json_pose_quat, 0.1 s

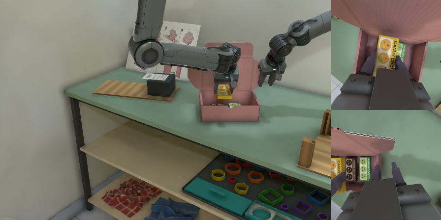R 397 -152 135, 46 8 -88, 17 -99 0, 34. L 367 25 116, 47 0 -88, 0 -100 0, 54. Base. Camera -987 218 686, 90 3 -44, 3 -100 -2
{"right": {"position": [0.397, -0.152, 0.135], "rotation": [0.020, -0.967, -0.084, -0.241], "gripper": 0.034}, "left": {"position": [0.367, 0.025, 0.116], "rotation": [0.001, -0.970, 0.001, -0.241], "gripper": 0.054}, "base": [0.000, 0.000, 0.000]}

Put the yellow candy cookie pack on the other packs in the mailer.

{"right": {"position": [0.396, -0.152, 0.135]}, "left": {"position": [0.372, 0.001, 0.107], "rotation": [0.000, -0.971, 0.001, -0.241], "gripper": 0.040}}
